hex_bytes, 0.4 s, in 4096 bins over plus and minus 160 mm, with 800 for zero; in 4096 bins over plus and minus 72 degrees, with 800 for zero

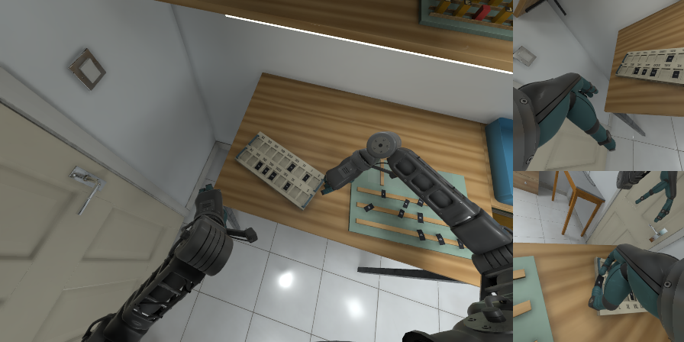R 261 688 233, 1 100 0, -89 1 -45, 16, tips 17 25 107, 17 67 108, 6 45 63, -10 43 56. L -101 576 129, 0 100 0, 27 0 -96, 96, tips 15 12 123, 21 -106 124, 4 -106 125, -13 -107 122. Base. Head -15 66. Camera 755, 0 92 40, 100 0 0

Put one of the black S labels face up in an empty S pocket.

6BBB969218027F85D4FC2800800800800800800800800800800800800800800800800800800000800800800800800800800800800800800800800800800800800
